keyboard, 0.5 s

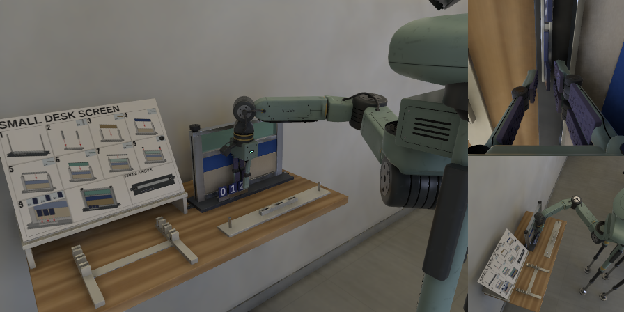R 17 455 1002, -4 100 5, -59 -6 81, 21. Base. Camera 1310, -1 34 94, 100 3 0

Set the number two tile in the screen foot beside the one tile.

> d15 r44 s20 i1 j1 z40
